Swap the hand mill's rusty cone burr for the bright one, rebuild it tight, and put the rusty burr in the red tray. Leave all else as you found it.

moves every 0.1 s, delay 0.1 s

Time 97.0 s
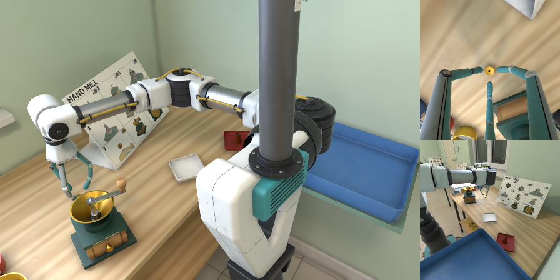C538 R397683422500600500592500461039t500474699i523513699m478513700e483610454

R499521498e499509497
R499519498t500503500i498499500m503499500e500509497
R500513498t500505500i496498500m505498500
R500507498m505497500
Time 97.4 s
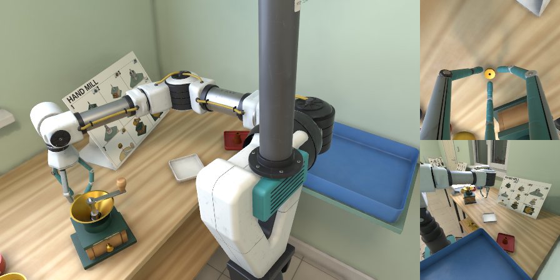C538 R396689422500600500592500461038t500474699i522513699m478513700e483612454

Rt500505500i496498500m504497500
Rt500505500i496498500m503498500
Rt500501500i499499500m501499500
R500499499t500505498i493496498m509495497
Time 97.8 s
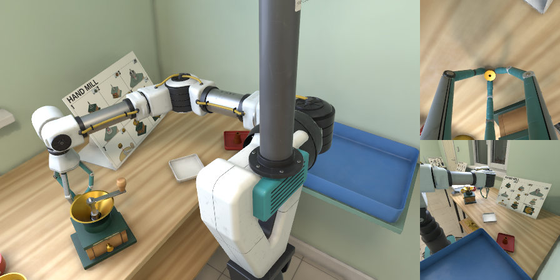C538 R396691422500600500592500461026t500481700i517510699m483510700e483613453

Rt500508497i489494496m512492495
R500497499t500507498i491495497m510494497
R500489499t500508497i490494496m511493496
R501478498t500510497i488493496m513491495
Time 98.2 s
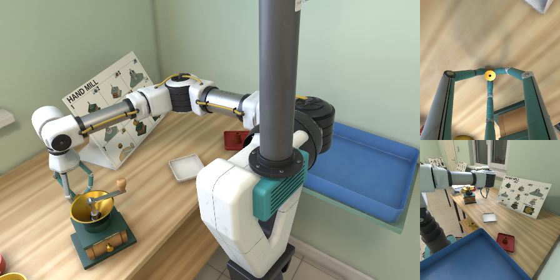C538 R396691422500600500592500461023t500482699i515509699m485509699e483613453

R504464494500496501500
R509455488500491500500
R516450480500483500500
R521450473500478499500e504474506
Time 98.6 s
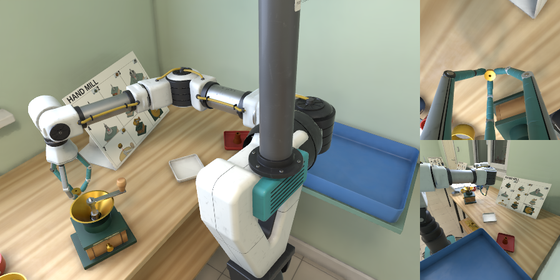C538 R397680421499600500594501466022t500482698i515509699m485509699e484608455

R525451468500474499500e504473505
R526452466500473499500t500510497i488493495m515490494
R527453465500472499500t500512496i485491494m517489493
R527455465500472499500t500510497i488493495m515490494
